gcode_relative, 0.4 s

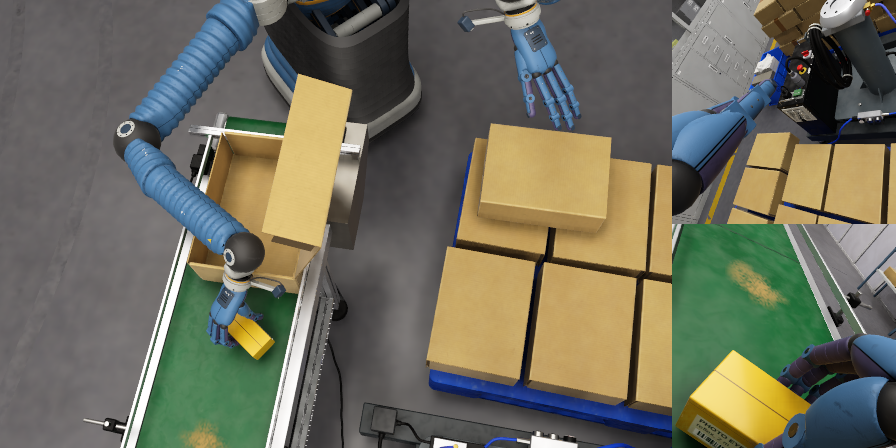R 838 -763 739, 19 1 -98, 19 -98 3, 65, tips 14 0 145, 23 80 142, 6 80 142, -11 81 138. L 867 -42 1100, -1 -2 -100, -100 3 1, 31, tips 62 -120 84, 27 -161 111, 4 -173 117, -18 -162 112. Camera 1377 -683 2343, -36 13 -92, 56 82 -10

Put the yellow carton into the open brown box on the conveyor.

T1 G91 G1 X-28.6 Y-16.4 Z78.7 A-0.3 B-0.1 C11.8 S49.9
T2 G91 G1 X-36.5 Y-32.6 Z-29.6 A-10.5 B4.3 C-9.3 S31.7
